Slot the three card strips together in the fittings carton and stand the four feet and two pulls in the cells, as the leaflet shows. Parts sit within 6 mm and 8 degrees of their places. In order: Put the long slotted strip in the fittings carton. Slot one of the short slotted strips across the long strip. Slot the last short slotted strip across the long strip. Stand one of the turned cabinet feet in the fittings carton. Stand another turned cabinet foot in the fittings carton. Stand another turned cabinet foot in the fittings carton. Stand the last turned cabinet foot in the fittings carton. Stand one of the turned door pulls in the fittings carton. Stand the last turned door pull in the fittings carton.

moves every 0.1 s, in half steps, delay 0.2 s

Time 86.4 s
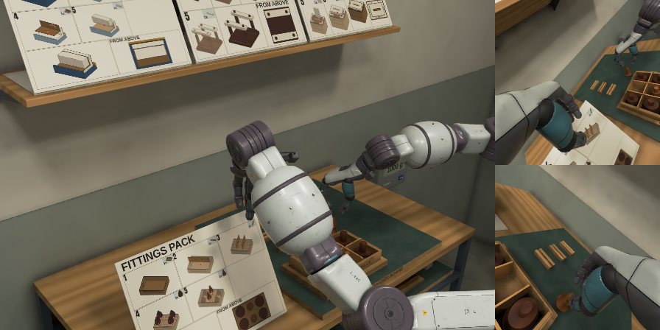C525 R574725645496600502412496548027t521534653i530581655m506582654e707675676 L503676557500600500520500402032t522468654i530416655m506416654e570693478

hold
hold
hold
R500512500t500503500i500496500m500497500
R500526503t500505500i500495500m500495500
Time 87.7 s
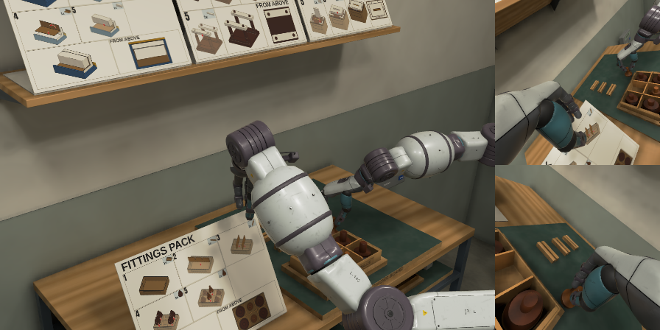C525 R574735645496600502412496548008t522543653i530571655m506572655e707680677 L503676557500600500520500402032t522468654i530416655m506416654e570693478

Rt501513496i500492497m500496498
Rt501509498i499495499
R500496500t500506499i499497500m501497499
R500490500i499497499
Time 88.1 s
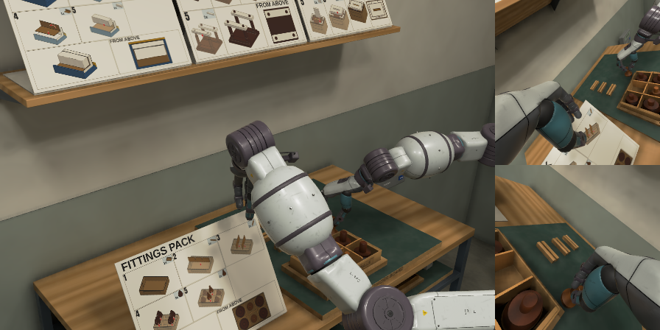C525 R574735645496600502412496548004t522546652i530568653m505572654e707680677 L503676557500600500520500402032t522468654i530416655m506416654e570693478

R499478498
R498460491
R497444482
R492432462
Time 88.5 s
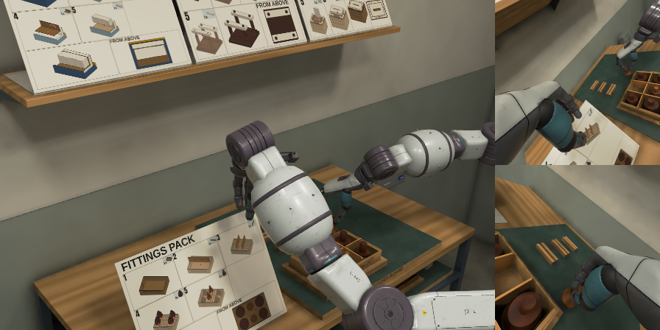C525 R574732645496600502412496548005t522545653i529568654m506572654e707679676 L503676557500600500520500402032t522468654i530416655m506416654e570693478

R487428442
R482436424t501507498i500497499m500496498
R480448415t501506498
R478458409e459460454
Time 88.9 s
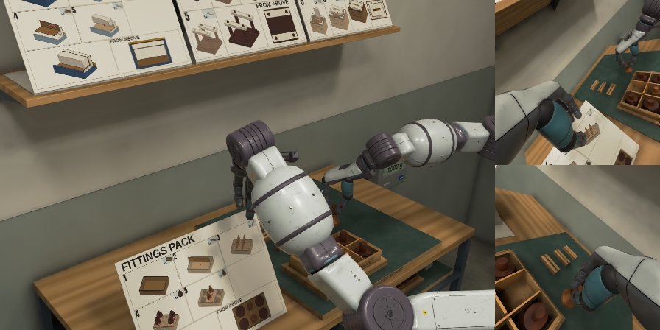C525 R572717633496600502412496548005t522545653i530568654m506572654e702670671 L503676557500600500520500402032t522468654i530416655m506416654e570693478

R478466409
R480480415
R482496429
R488516449
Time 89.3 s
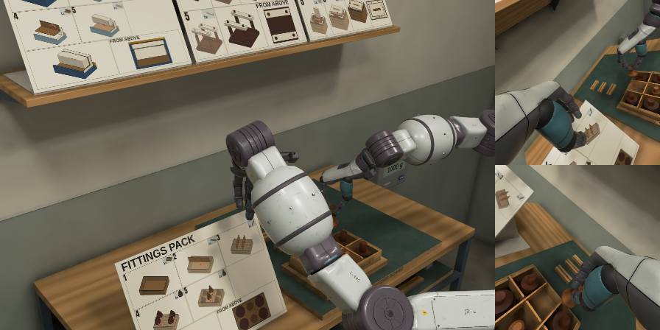C525 R568710617496600502412496548004t522545653i530568654m505572654e695664663 L503676557500600500520500402032t522468654i530416655m506416654e570693478

R492528469
R495528486
R498520497
R500510500
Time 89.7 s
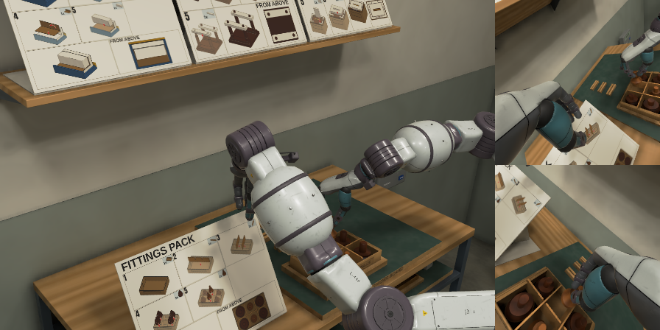C525 R565714607497600502412496548004t522545653i530568654m505572654e688665657 L503676557500600500520500402032t522468654i530416655m506416654e570693478

hold
hold
hold
R500502500
hold
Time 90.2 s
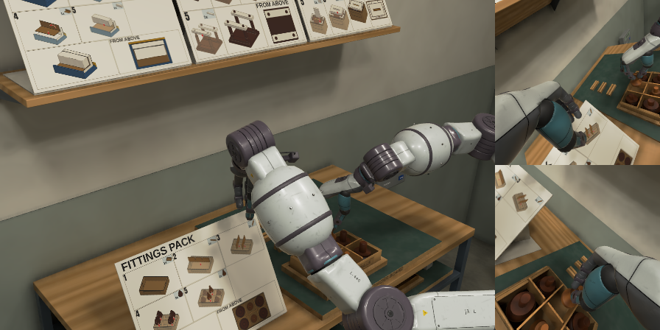C525 R565716607496600502412496548004t522545653i530568654m505572654e688665657 L503676557500600500520500402032t522468654i530416655m506416654e570693478

hold
hold
R502510499
R500524497
R500544497
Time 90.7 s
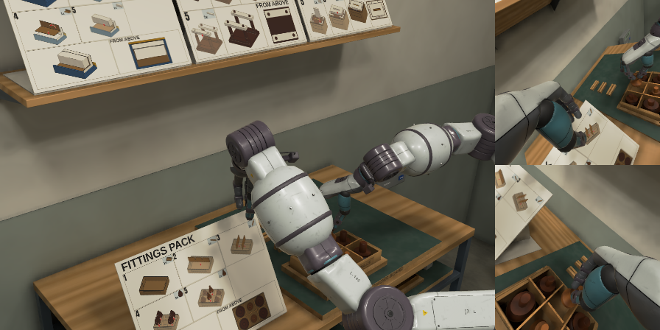C525 R565716607496600502412496548004t522545653i530568654m505572654e688665657 L503676557500600500520500402032t522468654i530416655m506416654e570693478

R500558497502500499500
R499564498
R499558498
R500542500
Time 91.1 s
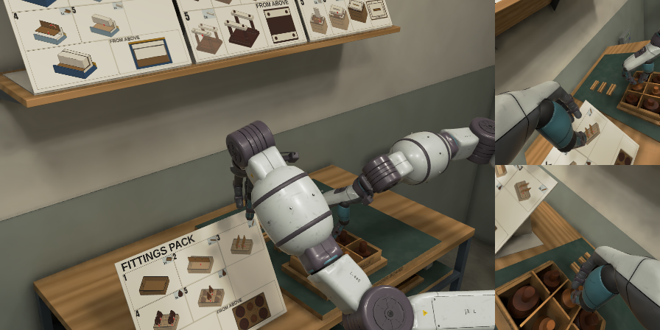C525 R565727606497600503412496548004t522545653i530568654m505572654e686670658 L503676557500600500520500402032t522468654i530416655m506416654e570693478

R501528502
R501514502
R500508500
hold
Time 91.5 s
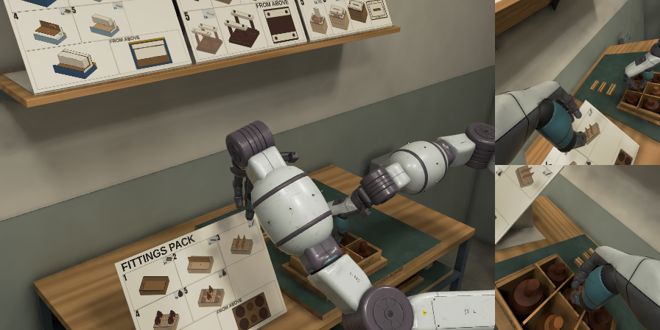C525 R565734607497600503412496548004t522545653i530568654m505572654e686674659 L503676557500600500520500402032t522468654i530416655m506416654e570693478

hold
hold
Rt500503499i500499500m500498499
Rt499500500i500499500m500499500
Rt500499500i500501500m500501500
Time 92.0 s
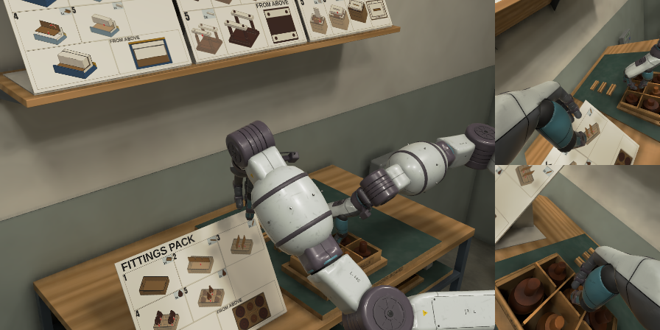C525 R565734606497600502412496548005t522545653i530568654m505572654e686674659 L503676557500600500520500402032t522468654i530416655m506416654e570693478

R500498500
R500490500t500499500i500502500m500501500
R500480500i500502500m500501500
R502462499t500495500i500506500m500505500
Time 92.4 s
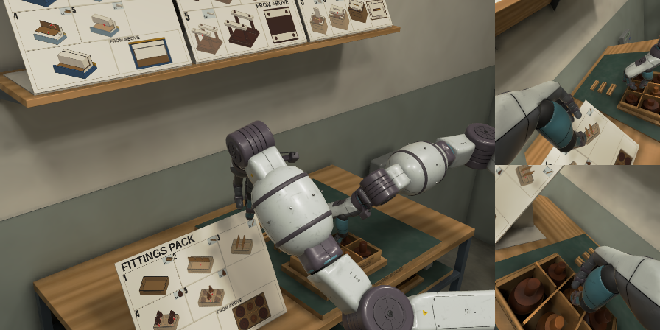C525 R565734606497600502412496548008t522543653i530569654m505574654e686674659 L503676557500600500520500402032t522468654i530416655m506416654e570693478

R506446501t500492500i500510500m500508500
R519432509
R536428516i500506500
R555430524
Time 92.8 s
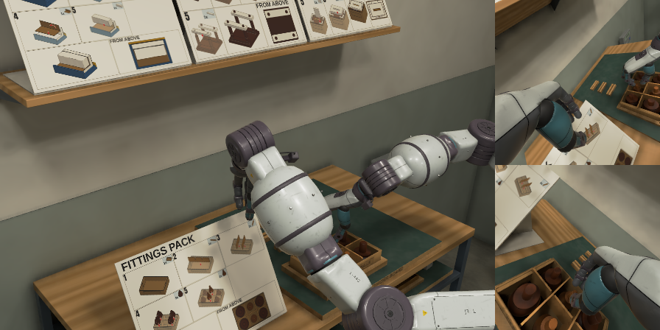C525 R566725607497600503412496548021t521537653i530577654m505580654e687671659 L503676557500600500520500402032t522468654i530416655m506416654e570693478

R567434530
R570440531i500500501
R568446529i500500501
R557456523
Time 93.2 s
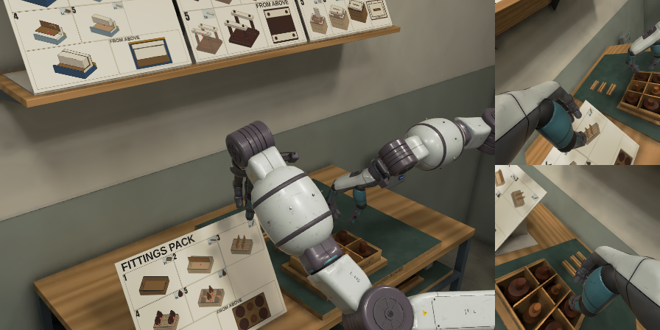C525 R580710613496600503412495548026t521535653i530581654m505582654e700662666 L503676557500600500520500402032t522468654i530416655m506416654e570693478

R546466519e542478516
R528480512e529482509
R516488508e515490504
R507494502
